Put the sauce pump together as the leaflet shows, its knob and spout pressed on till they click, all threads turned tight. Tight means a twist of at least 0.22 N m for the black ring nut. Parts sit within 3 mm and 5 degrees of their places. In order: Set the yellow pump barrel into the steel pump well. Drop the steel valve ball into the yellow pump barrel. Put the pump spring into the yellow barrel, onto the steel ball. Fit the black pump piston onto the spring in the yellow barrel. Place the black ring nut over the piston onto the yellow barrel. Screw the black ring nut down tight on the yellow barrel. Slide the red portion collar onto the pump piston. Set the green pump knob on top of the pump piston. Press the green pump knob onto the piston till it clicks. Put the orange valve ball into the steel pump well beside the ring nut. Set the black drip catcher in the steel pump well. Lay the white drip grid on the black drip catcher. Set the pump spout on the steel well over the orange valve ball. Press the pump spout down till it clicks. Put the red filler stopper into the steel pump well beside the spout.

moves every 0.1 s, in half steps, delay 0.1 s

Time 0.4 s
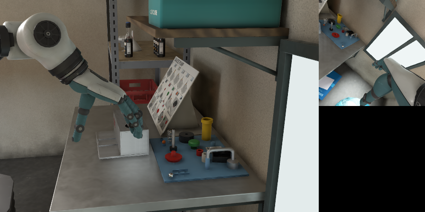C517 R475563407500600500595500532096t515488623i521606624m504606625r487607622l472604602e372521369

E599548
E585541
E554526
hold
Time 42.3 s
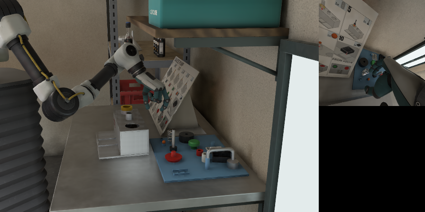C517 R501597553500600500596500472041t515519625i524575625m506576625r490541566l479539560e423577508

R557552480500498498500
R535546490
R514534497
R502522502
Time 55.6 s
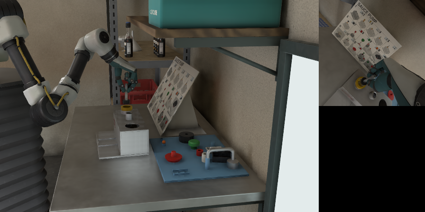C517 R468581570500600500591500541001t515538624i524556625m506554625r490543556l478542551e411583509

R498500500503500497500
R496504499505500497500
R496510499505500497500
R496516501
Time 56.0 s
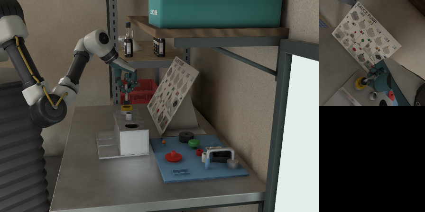C517 R468582569501600503591498541001t515538624i524556625m506554625r490543556l478542551e411583504

R498524502
R497530505
R499528504
R498522502t501506498i499495498m500499499
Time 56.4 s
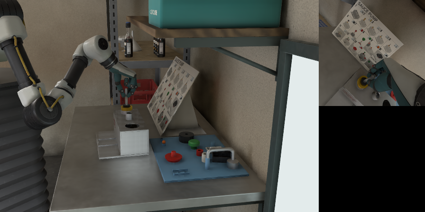C517 R468588570502600504591497541001t515538624i524556625m506554625r490543556l478542551e406584504

R498512500t500502500i500498500m500499500
Rt500499500i500501500m500501500
Rt500497500i500503500m500503500
Rt500495500i500505500m500505500
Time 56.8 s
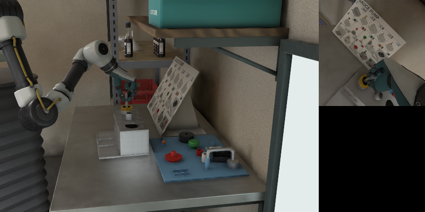C517 R468590569502600504591497541004t515537625i524557626m506554625r490543556l478542551e405585503

Rt500491500i500510500m500512500r500498503l501498502
Rt500493500i500508500r500497504l501497503
Ri500504500m500506501r500499505l500499504
Rr500499503l500499503
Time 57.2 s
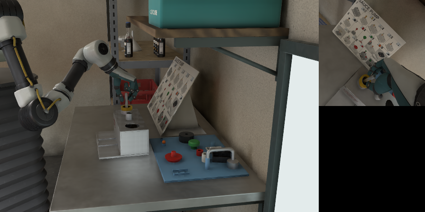C517 R468590569502600504591497541022t515529624i524566626m506566625r490541560l479539554e405585503

Rm500499500r500500502l500500502
Rr500500502l500500502
Rr500500502l501500502
Rr500500502
Rr500500502l501500502
Rr500500502
Rr500500502l500500502
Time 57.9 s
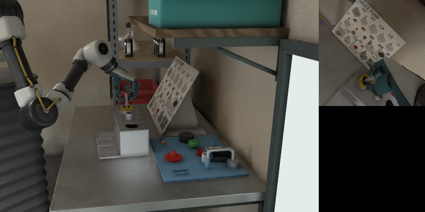C517 R468590569502600504591497541022t515528624i524565626m506565625r490541565l479539559e405585503

R500488500t500488500i500512500m500512500
R502474498500504500500t500476500i500524500m500524500
R515472486500514500500t500477500i500523500m500524500
R534488470498524502500
R559508459498528502500
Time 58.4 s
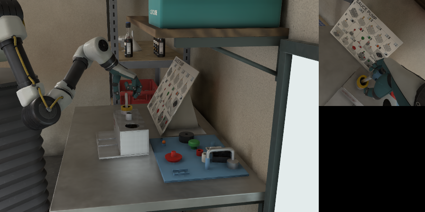C517 R471586567502600504594497535066t515507625i524588626m506588625r490541566l479539559e411581499

R577526461498526502500
R591532468498518500500
R599534477
R600534480498500498500
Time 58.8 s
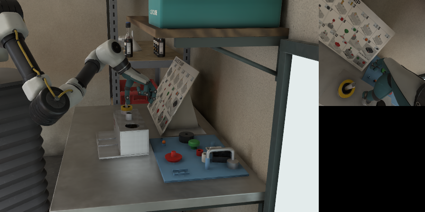C517 R490593559500600502598499520072t515504624i524590626m506591625r490541566l479539559e421572491

R601534484498494500500
R601534484498488500500
R601532484500484498500
R597538485500480498500
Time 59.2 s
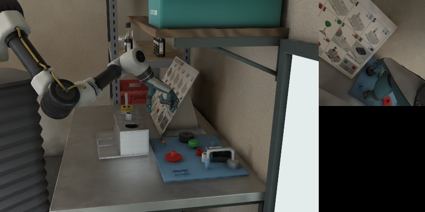C517 R508599556499600500597501525072t515504624i524590626m506591625r490541566l479539559e429568495

R593544486500476498500
R573552488498476498500
R544554495500484498500
R518546500500492498500
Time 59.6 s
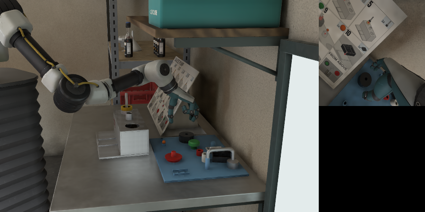C517 R525609553499600500592501539072t515504624i524590626m506591625r490541566l479539559e434567504

R504534501500496498500
R498518500
hold
R496500501
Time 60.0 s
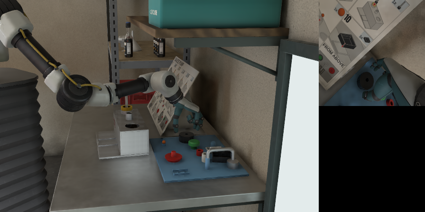C517 R527616553500600500591500541072t515504624i524590626m506591625r490541566l479539559e433568507

hold
hold
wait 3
R498494500
hold
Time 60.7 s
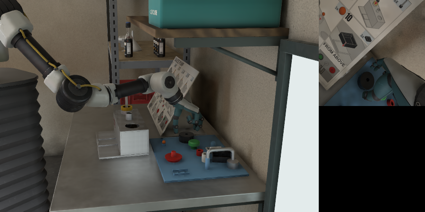C517 R527616553500600500591500541072t515504624i524590626m506591625r490541566l479539559e433569507

hold
hold
R498512498
R498526498t500505500i500497500m500495500
R498530498
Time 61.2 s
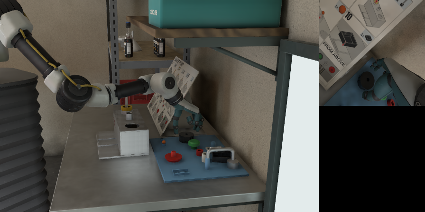C517 R527620553500600500591500541068t515506624i524589626m506588625r490541566l479539559e433569508

R498522500t500505500i500497500m500495500
Rt500505500i500497500m500495500
Ri500497500m500495500
R498496500t500504500i500496500m500495500
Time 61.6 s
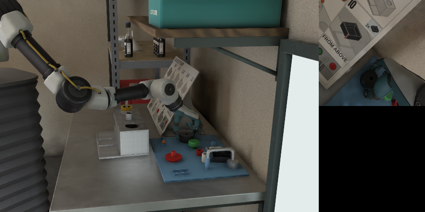C517 R527622553500600500591500541059t515510624i524585626m506583625r490541566l479539559e432570509

Rt500504500i500496500m500495500
Rt500504500i500496500m500495500
Rt500499500i500495500m501500500
Ri500495500
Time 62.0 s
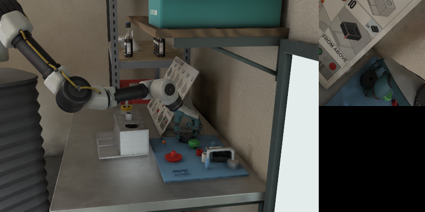C517 R527622553500600500591500541053t515512625i524581626m506580625r490541566l479539559e432570509

Ri500494500m500501500
Rt500504500i499499500m500498500
R496486499t501512499i499497499m500495499r500500499l500500498
R496468499t501519498i499494499m500492498r500500497l501500497
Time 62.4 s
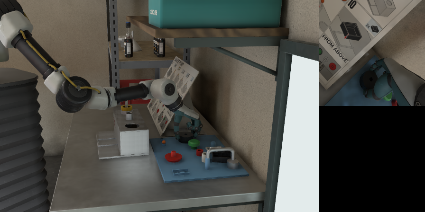C517 R527622553500600500591500541052t515512624i524579626m506580625r490541566l479539559e432570509

R485448495500502500500t501518497i499492498m500492498
R461434490500504500500t501518497i499490498m499490498r500500497l501501497
R436430489500504500500r500500497
R421430495500506500500i499490499l500500498
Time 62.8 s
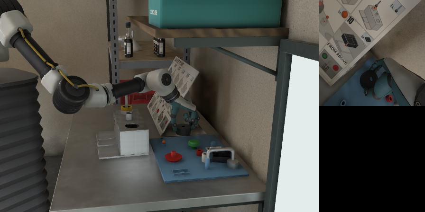C517 R521610551500600500592500539050t515513624i524578625m506579625r490541562l479540555e431567497

R416430508500506500500m500491498r500500497l500500498
R417428524500506500500
R424426539500506502500r500501497l500501498
R431426550
